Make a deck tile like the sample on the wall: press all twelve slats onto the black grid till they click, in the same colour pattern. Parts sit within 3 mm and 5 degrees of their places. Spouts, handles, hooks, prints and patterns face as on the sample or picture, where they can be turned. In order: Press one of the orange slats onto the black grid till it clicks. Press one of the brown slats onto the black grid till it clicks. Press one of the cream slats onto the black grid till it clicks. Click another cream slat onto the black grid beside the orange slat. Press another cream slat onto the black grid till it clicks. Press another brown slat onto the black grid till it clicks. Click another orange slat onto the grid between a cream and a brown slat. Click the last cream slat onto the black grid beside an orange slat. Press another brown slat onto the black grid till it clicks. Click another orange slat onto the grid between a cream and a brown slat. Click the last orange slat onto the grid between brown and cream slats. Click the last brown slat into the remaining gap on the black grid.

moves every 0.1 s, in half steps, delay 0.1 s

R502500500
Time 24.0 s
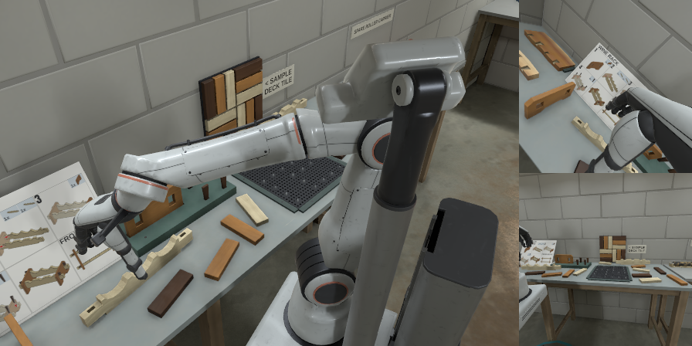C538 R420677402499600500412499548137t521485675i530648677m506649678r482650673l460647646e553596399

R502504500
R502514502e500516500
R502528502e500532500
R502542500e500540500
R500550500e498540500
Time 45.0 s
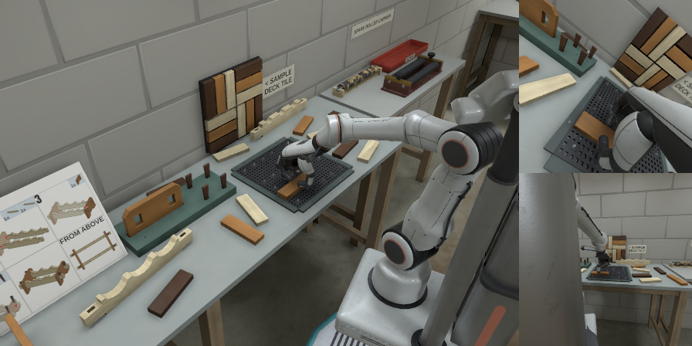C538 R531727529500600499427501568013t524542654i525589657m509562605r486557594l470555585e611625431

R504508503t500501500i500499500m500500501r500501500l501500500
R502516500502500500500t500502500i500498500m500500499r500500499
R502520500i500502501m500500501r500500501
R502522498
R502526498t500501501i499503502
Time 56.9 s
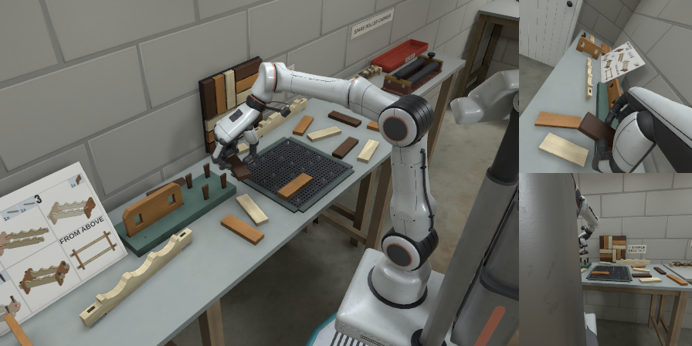C538 R485696514500600496412498453021t524535656i525592657m509564589r486561579l468560572e584628463

R537556585501476496500
R535568577501476496500
R532576572499476496500
R527572565499478496500
R525562556500480498500
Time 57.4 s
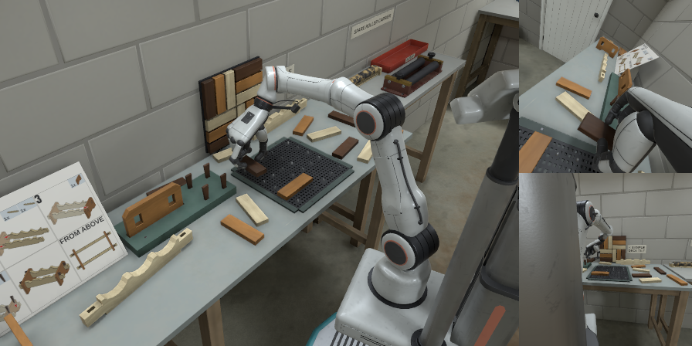C538 R493712534502600495423498436021t524535656i525592657m509564589r486561579l468560572e576635479

R522550543500484498500
R514534530500488498500
R509518514i502486493
R504504503
hold
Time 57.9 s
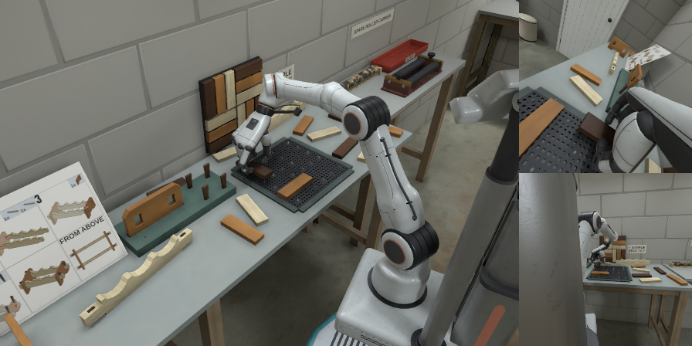C538 R497722543503600495431499428022t524535656i524592657m509564589r486561579l468560572e572642490

R500498498
hold
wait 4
R501498496
hold
hold
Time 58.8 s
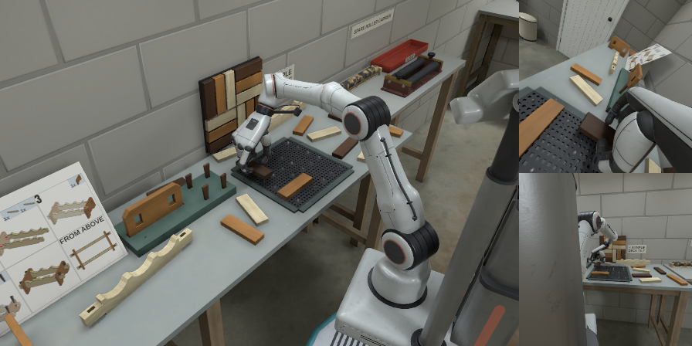C538 R497722543504600496431499428022t524535656i524592657m509564589r486561579l468560572e572642489

hold
R502508498500498500500
R502518500500496498500
R500522500498496498500
R500520498498496498500
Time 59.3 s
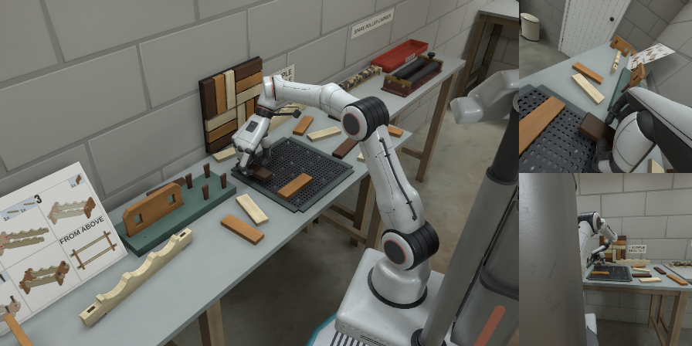C538 R497725543505600496432500426022t524535656i524592657m509564589r486561579l468560572e571643490

R502518498
R502514498
R502508498t501513496
hold
hold
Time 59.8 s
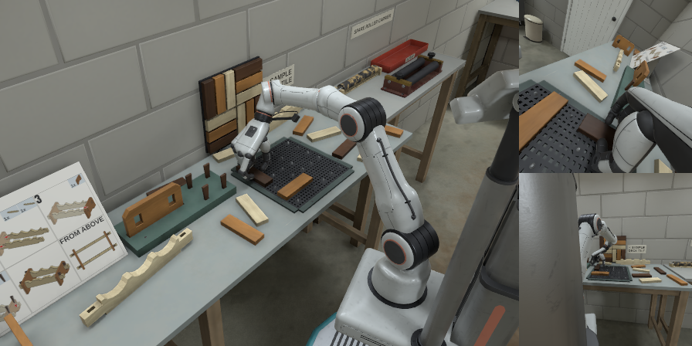C538 R497729543506600495433500425022t524535656i524591657m509564589r486561579l468560572e570644491

Rt500511497i502490496
R500496498t500504499i501497499
Rt500499500i500501500
Ri500502500
Rt499498500i499503500
Rt499496499i499507500m500499503r500499502l500499502
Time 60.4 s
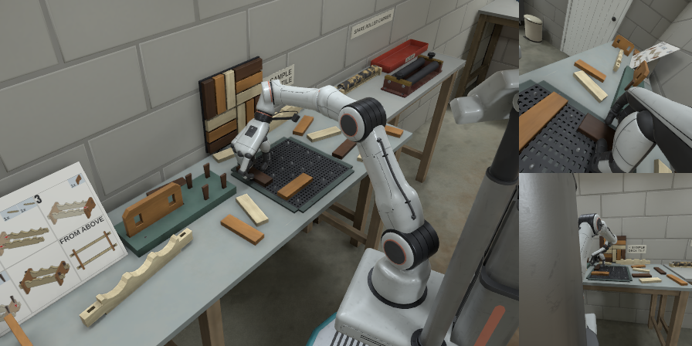C538 R497729543505600495433500426023t524534656i525592657m509564589r486561579l468560572e570644491

R502492500t499499499m500499508r500498506l500499504
R502486500t501508499i501496500m500499515r500496514l502496512
R500490502502500502500t501509499i501495500
R497498504503502505500i501495500
R497500504503502505500t500503500i500496500
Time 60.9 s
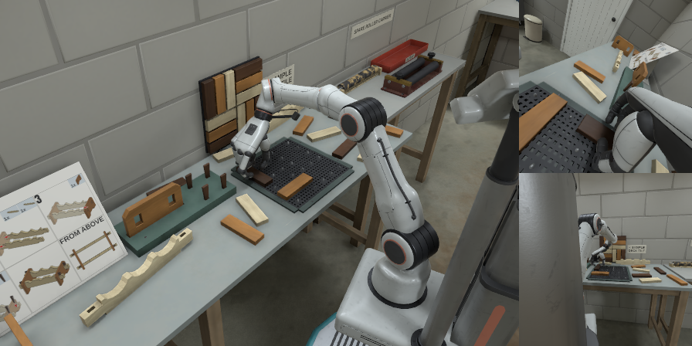C538 R497727543504600496433500426017t524539655i525593657m509562604r486557593l470555583e570644491

R497498504504502503500t500501500r500500501l500500501
R495498505504502503500t500501500
R495498505505502505500t500503500
R497498504505500505500t500500499i500498499
R497500504503500505500t500504498i501494497m500500498r500500497l501500498
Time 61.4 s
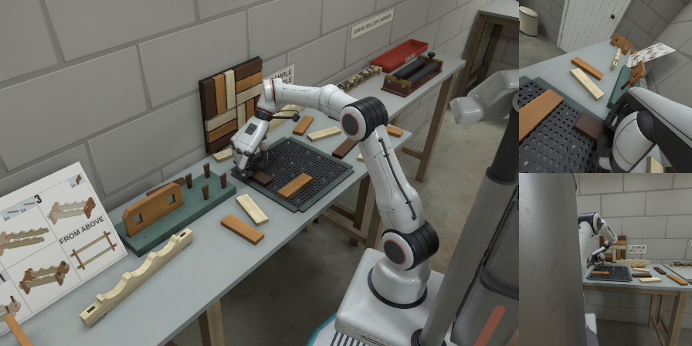C538 R495728545501600499432500427013t524542655i525589657m509562605r486557594l470555585e571643490

R498508502t500500499i500499500m499500501r499500500l501500500
R500514500t500504499i500497499m500500499r500500498l500500498
R502518498502500500500t500500501i499503501m500500502r500500501l500500501
R502522498i499503502m500500501r500500501
R502526498t500500502i499504503
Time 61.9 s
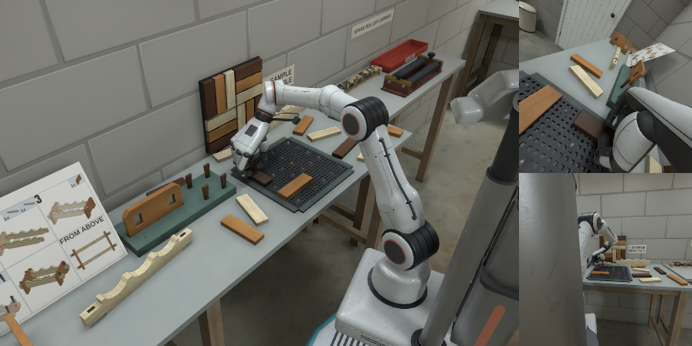C538 R495730546499600501432500427008t524545653i525586654m509562605r486557593l470555584e571643490

R502532498i499504504
Rt500500503i499505504
Rt500499504i499505505
Rt500500502i499503503
Rt500502501i499500502m500500497r500501497l500501497
R502530498t500505500i500497501m500499495r500500496l501501496
R502508498i500497501r500500496
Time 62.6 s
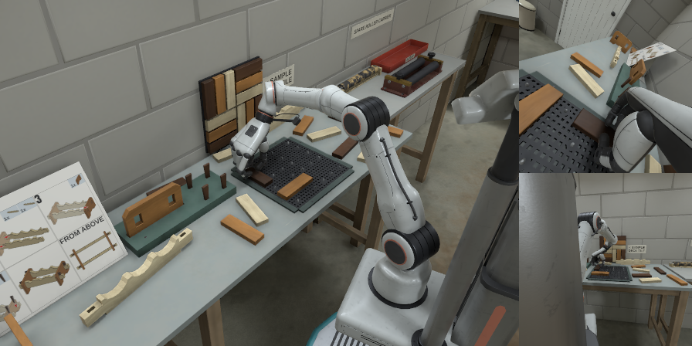C538 R495730546499600501431500427008t524545652i525587653m509562605r486557593l470556584e571643490

R503484495498500500500m500500495r500500496l501501496
R503462476500506500500t501503500m500500495r500500496
R502448449500512500500t501500500m500500497
R501464418500516500500t500495502i499505502m500499500r500501500l501499500
R499484398500518500500t498486504i498513504m500500503r500500503l500500502
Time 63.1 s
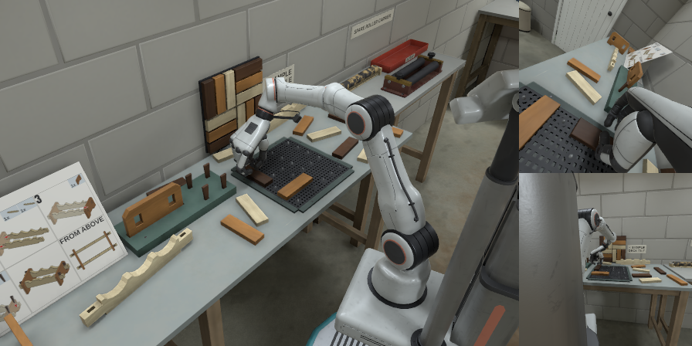C538 R495723540499600500428500430001t525550653i526584654m509561597r486557587l470557578e574639485

R499496387500518500500t497482505i497518505m500500503r500500506l500499502
R500498392500518500500t498485503i498514503m500501508r500500506l500499502
R500500400498516500500r500500503l500500502
R502502413498514500500r500500502l500500502
R502508433500512502500l500500503
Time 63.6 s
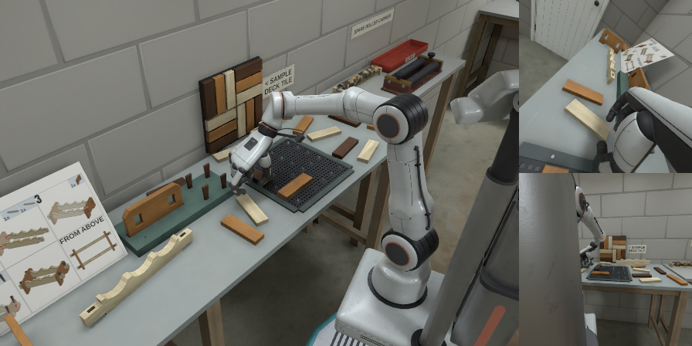C538 R494722512500600501417501444030t522531658i523603660m509561605r486557593l469556581e586627463

R502510449500508502500
R501506474498504500500
hold
hold
hold
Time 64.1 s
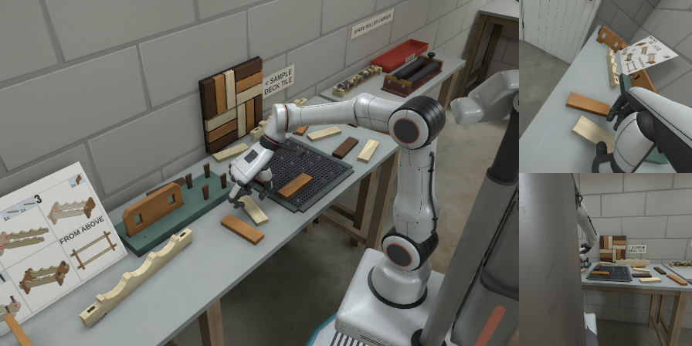C538 R494724501501600500414501450032t522530658i523603660m509562606r486557594l469556584e591625456

hold
R505512495
R508524491
R508528491
R505526495
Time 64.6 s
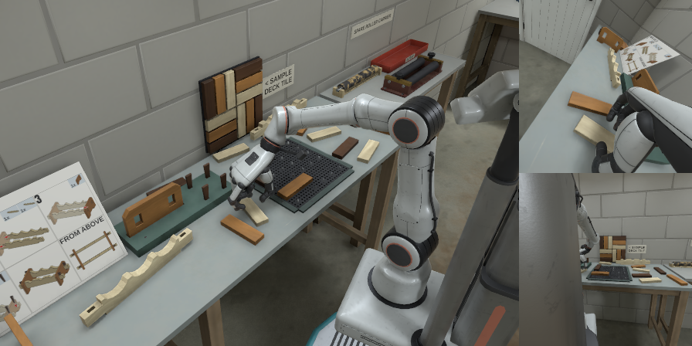C538 R495727500500600500414500450032t522530658i523603660m509562606r486557594l469556584e591625456

R503520496500500502500
R502514498t501503497i501497497
R502510500t501509497i501492497
Rt502512498i502489498
Ri501494499
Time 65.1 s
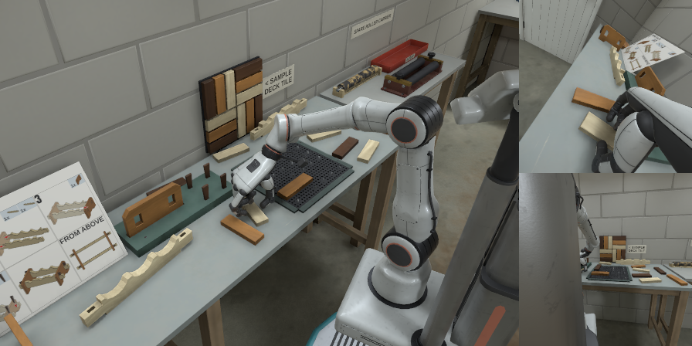C538 R495732499500600500414500449023t523535655i524598657m509562606r486557594l469556584e590626457

Rt500498501i501494500
Rt499497500i500495497m500500498r500500499l501500500
Rt499502499i501491496m500499495r500500496l501500497
Rt501509497i502490495l501501496
Rt501511497i501492497m500500495r500500496
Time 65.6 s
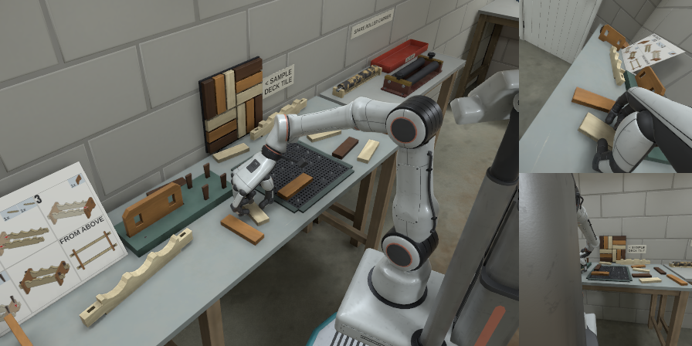C538 R495732499500600500414500449021t523535656i524592656m509561602r486557592l470556582e590626456

Rt502514494i502488496m500500495r500500496l501501497
Rr500500496l501501497
Ri502487496m500500496r500501496l500501497
Rm500500496r500501496l500501497
hold
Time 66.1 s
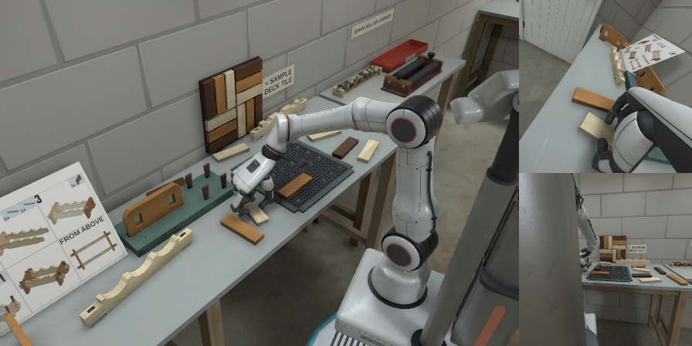C538 R495732499500600500414500449020t524536655i524592657m509561596r486557586l470558577e590626456

Rm500500496r499501496l500501497
hold
Rm500501497r499501497l500501497
hold
R502502500m500502499r500502498
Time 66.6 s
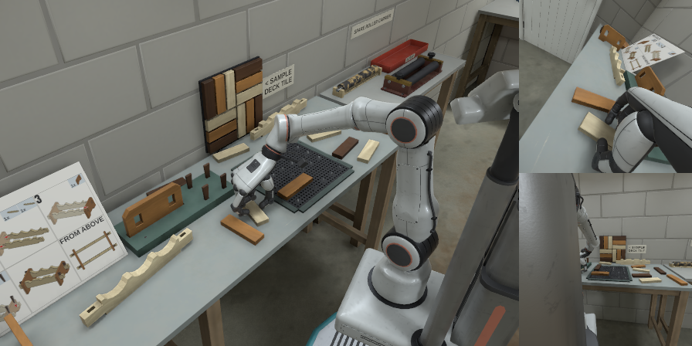C538 R495732499500600500414499449020t524535655i524592657m509562590r486558581l469559573e590626456

hold
hold
R503482505
R505462515
R511452535500496500500
R519454557500492498500
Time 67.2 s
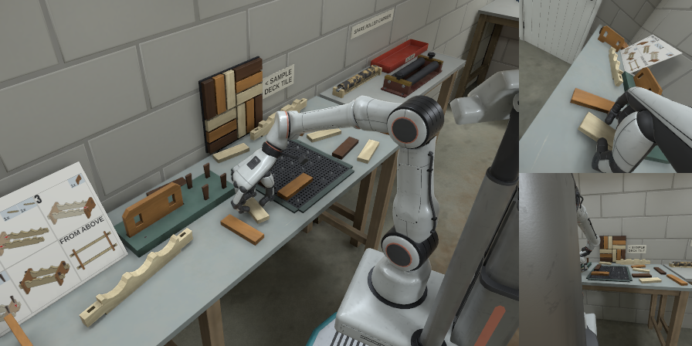C538 R496728500499600500414499449021t524536655i524592658m509563590r486560580l469560572e591625456

R523464576498490498500
R526472591496488497500
R530484594496488497500
R531492598498486498500
R531496598498486498500
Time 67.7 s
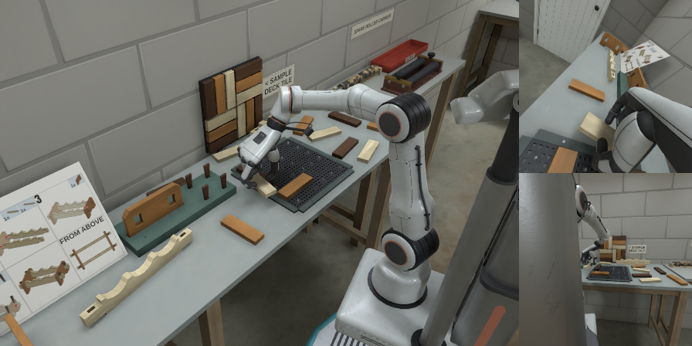C538 R502719521500600498419499441021t524536655i524592658m509563590r486560580l469560572e586628467

R529500596498488498500
R530502594498488498500
R528504592498488498500
R525508585499490496500
R522512570499490496500
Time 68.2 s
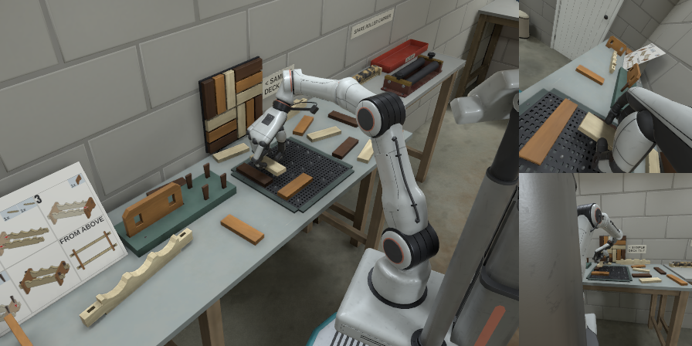C538 R510719547501600496427499432021t524536655i524592658m509563590r486560580l469560572e579638487

R519512555500492498500
R514510540502494498500
R508506520
hold
R500498498500500500500
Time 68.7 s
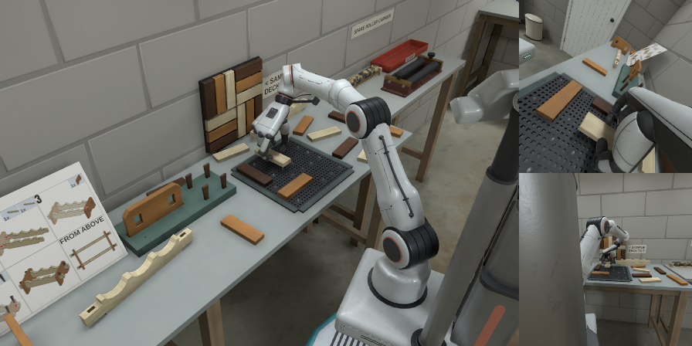C538 R514722561504600496431499427021t524536655i524592658m509563590r486560580l469560572e576648499

hold
R500498498
hold
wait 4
R501496496
hold
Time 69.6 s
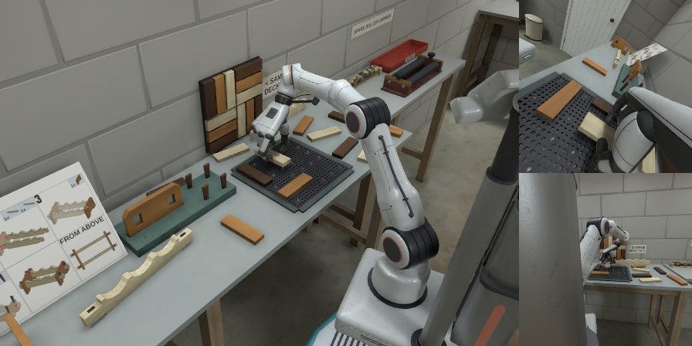C538 R514722561504600496431499427021t524536655i524592658m509563590r486560580l469560572e576648499

hold
hold
R502508498
R504518499502500502500
R504522499
R502520498502500502500
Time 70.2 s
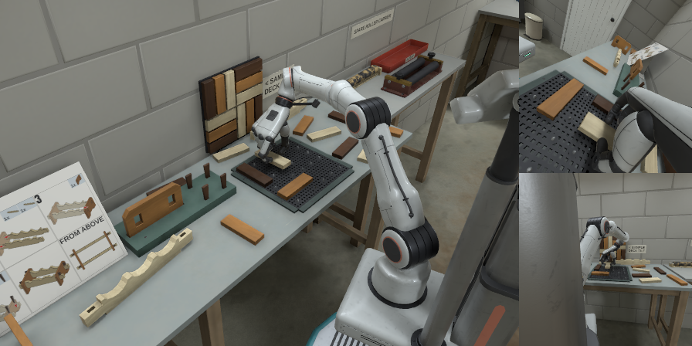C538 R515725561503600496431499427021t524536655i524592658m509563590r486560580l469560572e576648499

R500518498500500502500
R500514498
hold
hold
hold
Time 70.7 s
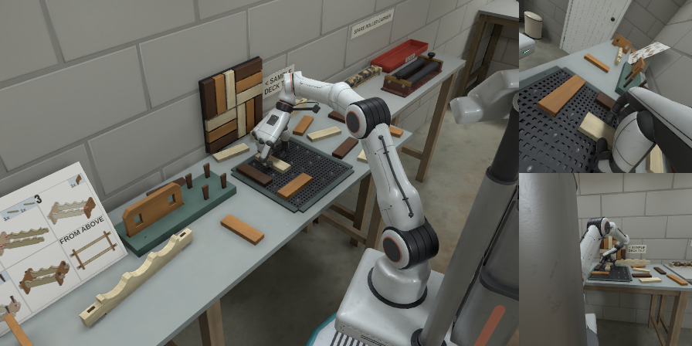C538 R515729561502600496431498427021t524536655i524592658m509563590r486560580l469560572e576648500

Rt500507498i502493497
Rt499500500i500499500
Rt500499500i500501500
Rt500498500i499502500
Rt500497500i499503500
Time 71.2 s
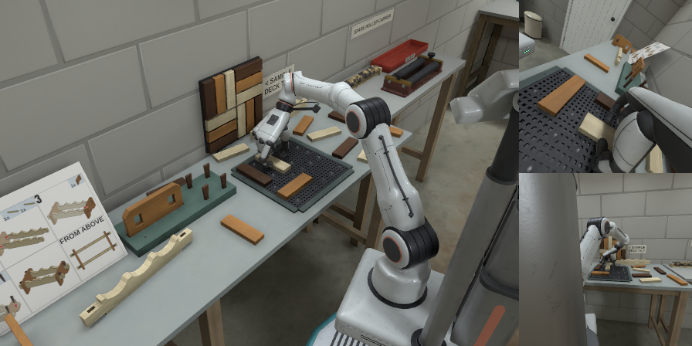C538 R515729561502600496431498427022t524535655i524593658m509563590r486560580l469560572e576648500

R500496498t499496499i499507499m500499506r500500504l501498504
R500490498t500499500i500505499m500499508r500498505l500498504
R502486498t500507500i501494499m499499515r500497513l501496512
R500488500502500500500i501494500r500498511
R497496504504500503500t500507500i500494500m500500507l501499507
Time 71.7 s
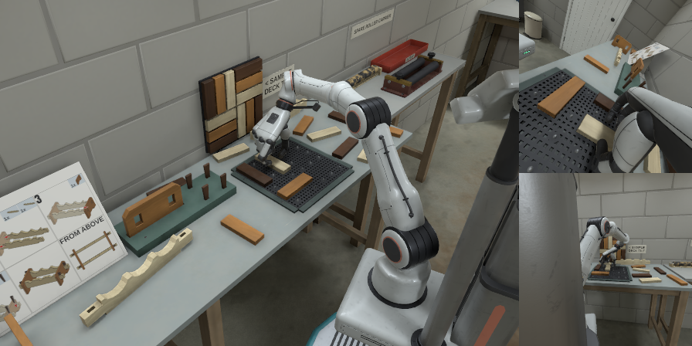C538 R515727561502600496431499427021t524536655i524595657m509562602r486557589l470556581e576648500

R495498503i500496500
R497498504504500501500
R495498505504500501500t500501499
R495498505504500503500t500503499
R497500504504500503500
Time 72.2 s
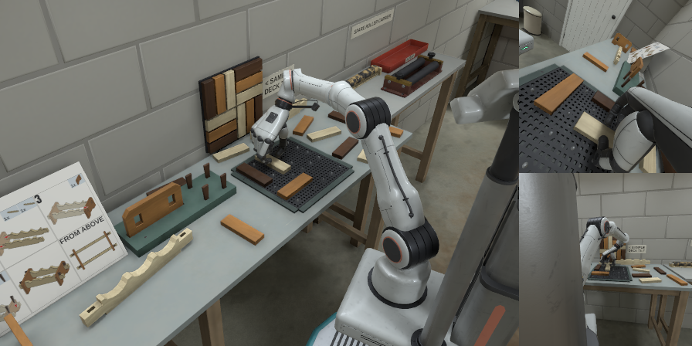C538 R513727563500600499432500427013t524542654i525590657m509562605r486557594l470555585e576648500

R498500502t501501499i501496498m500500499r500500499l500500499
R498506502t500501500i500499499m499500500r499500500l501500500
R500514500t501501500i501497499r500500499l500500499
R502518498t501505499i501495499m500500496r500500496l500501497
R502520498502500500500t500501501i499502502m500500501r500500501l500500501
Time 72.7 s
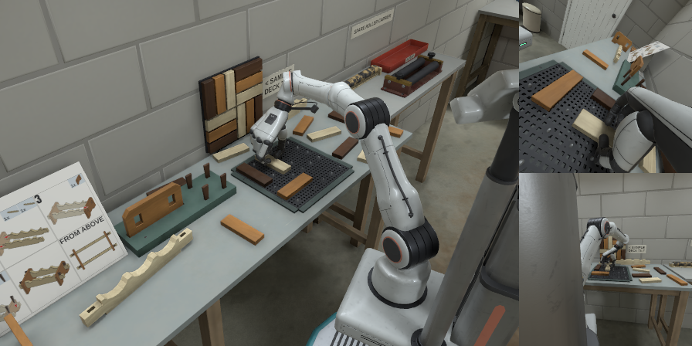C538 R512729564500600500431500427010t524544654i525587655m508561605r486557593l470556584e575649500

R502526498m500500501r500500502l500500501
R502530498
R502530498i499505504
Rt500499503i498506504l501500500
Rt500498503i498506505
Rt500498504i498507506
R500528498i498508506
R498514500t500497505
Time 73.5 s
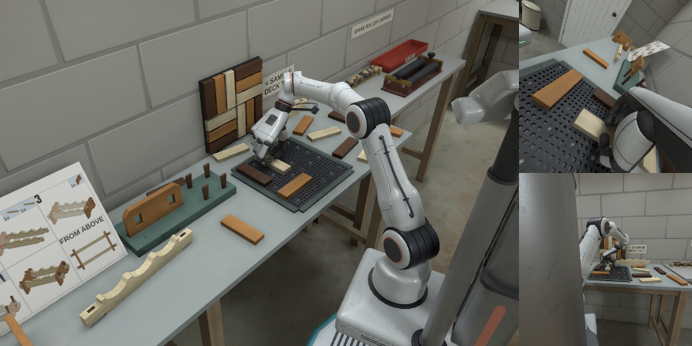C538 R512730564499600501431500427007t524546653i525586654m509561605r486557594l470556585e576648500

R495500503500500500500i497509507
R488486508504504503500t500496504
R481478510505510507500t499494502i497510504
R477472512508516510500t499492500i498509500
R476470516510520510500t499489498i500508497
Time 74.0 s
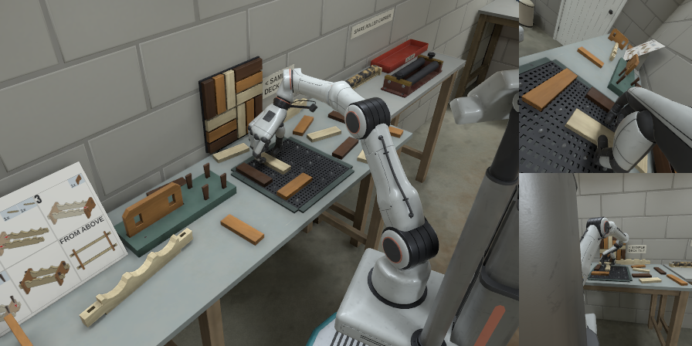C538 R509726566497600503428500431017t524541658i523597661m509561605r486557594l470556585e576648499

R474472515512522511500t495487507i498509506
R472478515514522511500t497487515i499512518
R470480516516522511500t499488518i499508517
R470484518516522511500t503492511
R470486518516522511500t501497504i500502502
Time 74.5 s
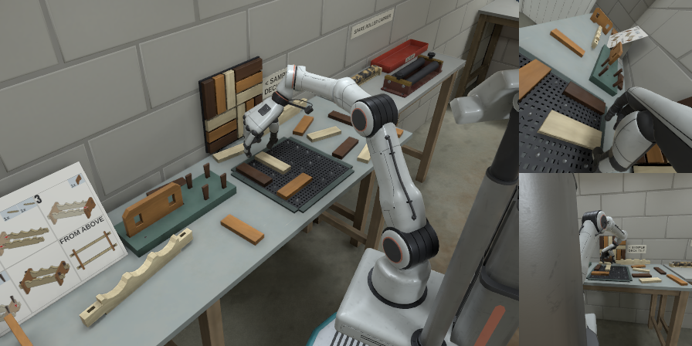C538 R499720573489598517414500449046t522520675i521612677m508561605r486557594l470556585e578642492

R468488516516520510500t502499501
R466492515518522510500t502499501
R466496517519522508500t499498501i500501500
R468498518519522508500
R466498517519522508500
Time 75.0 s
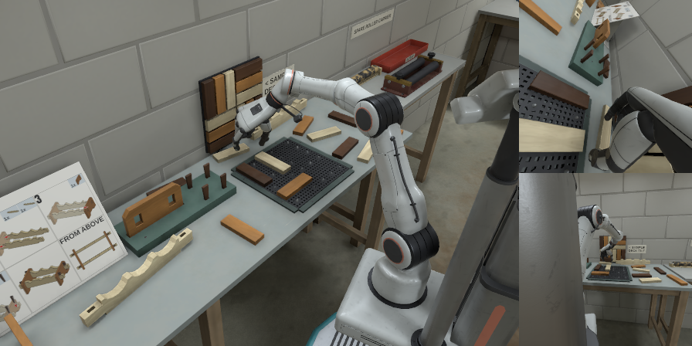C538 R491719578488594532406499465049t523518677i521615678m508561605r486557594l470556585e579638487

R466500517517522508500
R468502516517520506500
R472506515518518504500
R473506511515514505500
R485502505509508504500
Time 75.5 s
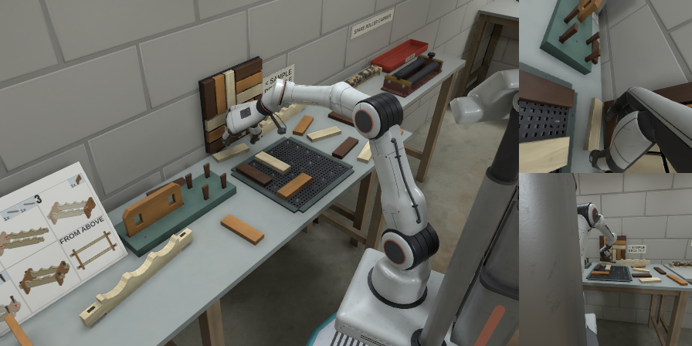C538 R481720584491588548401498485049t521518677i521615678m508561605r486557594l470556585e576636482

hold
hold
hold
hold
R500506512
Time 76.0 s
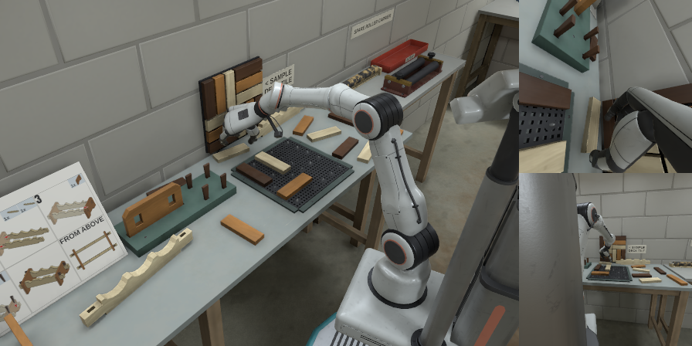C538 R481720585491587549401498486049t521518677i521615678m508561605r486557594l470556585e576636481

R497516524
R497524524
R499524516500498500500
R500524508
R499526504
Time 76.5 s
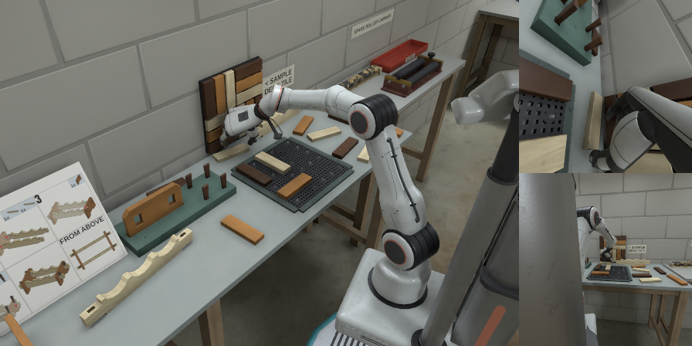C538 R480726589490586550401497485048t521518677i522614678m508561605r486557594l470555584e574639486

R493518494
R488508481i500502501l500500501
R480502467i499503501
R476500456
R474498446i500501500
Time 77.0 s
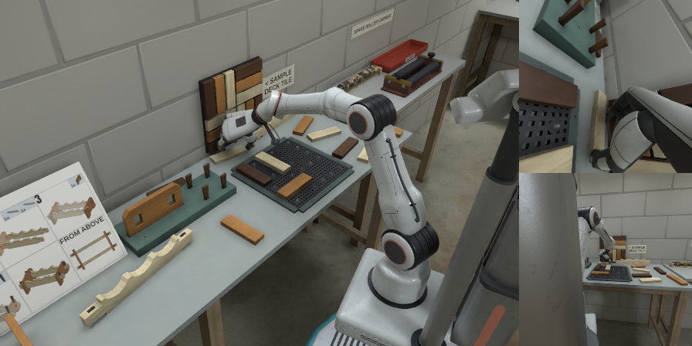C538 R476728584491587549401498485050t521518677i521616679m508561605r486557594l470555585e573638483

R472496439
R473496443t500501500
R476496450t500505499i500496499m500500499r500500498l500500499
R482498459500500500500t501509499i501493499m500500495r500500496l501500496
R486496469r500500496
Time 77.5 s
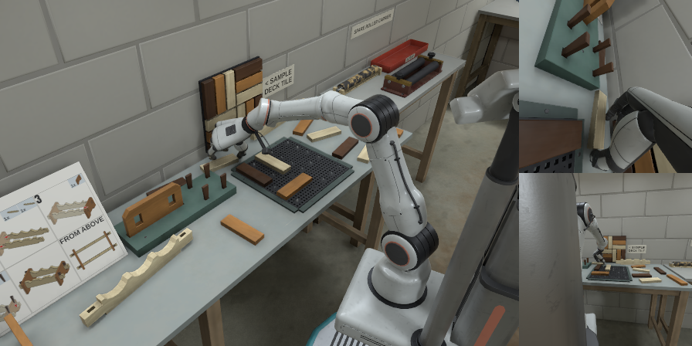C538 R469728570491587549401498485046t521520676i521614678m508562605r486557593l470555584e573635477

R491482482498502500500t500502500m501500495r500500496l501501496
R494470491496506499500t500497500i500501500m501500496r500500496l500501496
R495472495492518498500t499492501i499506501m500500506r500500503l500500503
R493480494488526500500r500500503l499500504
R491488492486530499500i499503500r500500503
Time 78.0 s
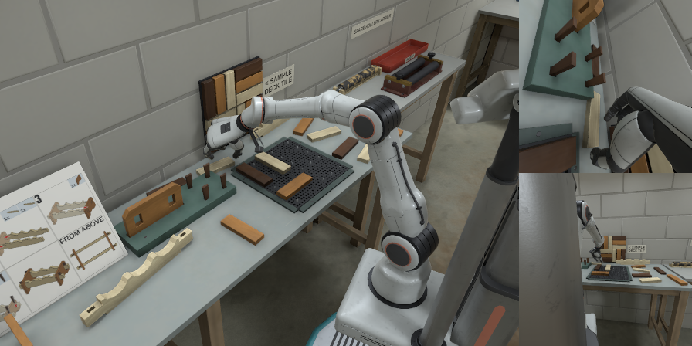C538 R467723567496589546400498495046t522520677i522613678m509561602r486557590l470556581e573634474

R489490492486532499500r500500502l500500502
R489492492485532501500
R489492492487532503500
R491494492487532503500
R491494492487530503500
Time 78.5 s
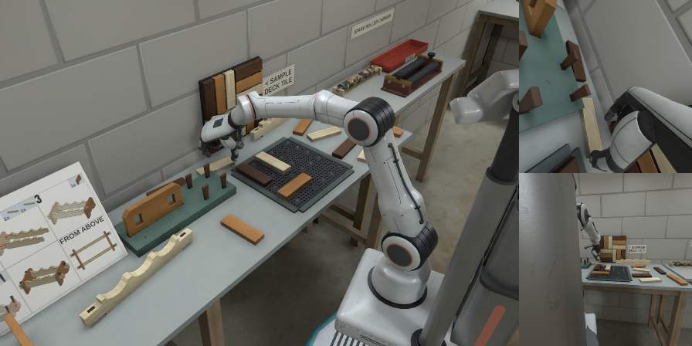C538 R465722564508595530404499528049t521518677i521615678m509562606r486557593l469556584e569636474

R491494492487530503500
R492496490487530505500
R492498490489530506500
R493498492489532506500t500503499i500497497
R493498493488532508500t501506494i501491488
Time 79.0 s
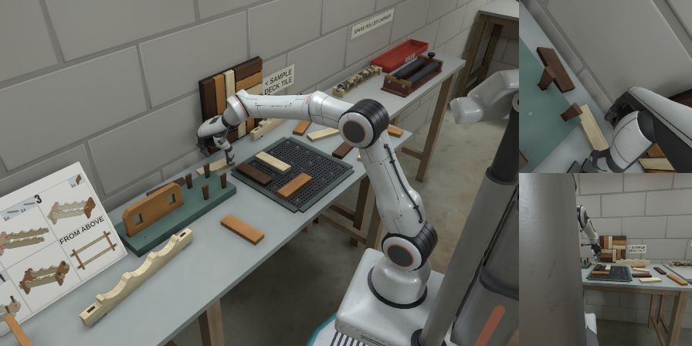C538 R462721561509598515417500555048t521518677i521614677m509562606r486557593l470556584e566637474

R493500493490530508500t501511485i500494491
R496504491490530508500t501509483i500496491
R496506491490530510500t500503491i501497491
R499508496490530510500t501508492i502490490
R500510498492528511500t501502496i502496492
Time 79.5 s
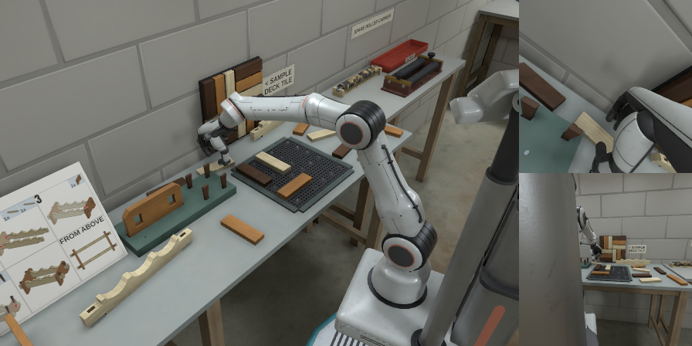C538 R460723558503600502436500577030t523531660i523602660m509562606r486557593l470556584e564638474

R502506500494518507500t500499498i500501500
hold
R502498500
hold
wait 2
R495510497
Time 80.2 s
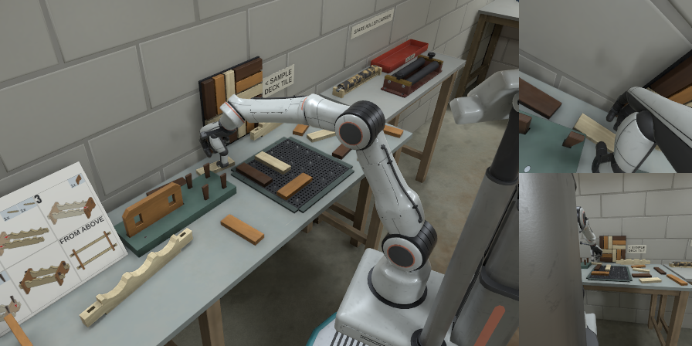C538 R460724558500600500442500582031t523530658i523603660m509562606r486557593l470556584e564638474

R489522496500498500500
R490528498500496498500
R494522499
R498518498
R500514498t501503497i501498497
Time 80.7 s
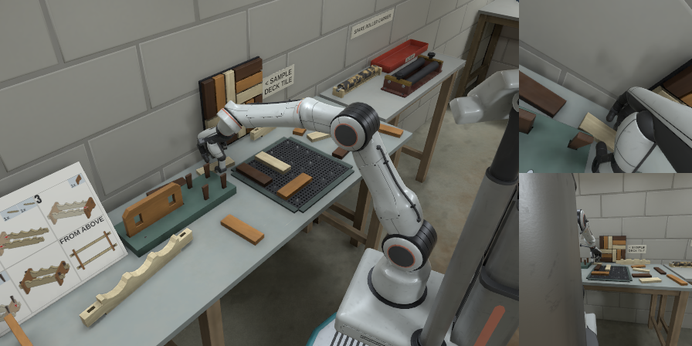C538 R458730558501600500441501581031t523530658i523603660m509562606r486557593l470556584e562640475

R502508498t501509497i501492497
Rt502512497i502489497
R502498500i501491499
Rt499494501i500499499
Rt499497501i501496498m500500498r500501499l501500499
